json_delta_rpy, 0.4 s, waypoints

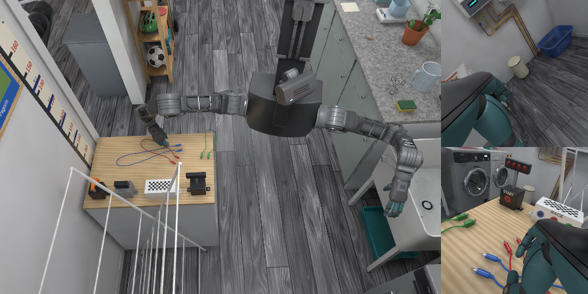R 140 -597 71, -19 31 -93, 87 49 -1, 13, tips 17 27 107, 17 67 107, 6 44 74, -10 40 66. L 385 492 286, 0 0 -100, -100 0 0, 96, tips 15 12 123, 21 -106 124, 4 -106 125, -13 -107 122. Base. Camera 1053 -48 1524, -54 -14 -83, -22 98 -2

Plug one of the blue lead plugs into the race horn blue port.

{"right": {"position": {"x": -4.0, "y": 6.5, "z": -6.5}, "rotation": {"roll": 0.0, "pitch": -0.2, "yaw": 0.2}, "grip": 0.12, "thumb": {"thumb_x": 1.0, "thumb_y": 2.0, "thumb_z": -1.0}, "index": {"index_x": 0.0, "index_y": -1.0, "index_z": 0.0}, "middle": {"middle_x": 0.0, "middle_y": 0.0, "middle_z": 0.1}, "ring": {"ring_x": 0.0, "ring_y": 0.0, "ring_z": 0.1}}, "left": {"position": {"x": -0.1, "y": -0.1, "z": -0.1}}, "base": {"forward": 0.1, "left": 0.1, "turn_left": 0.0}}
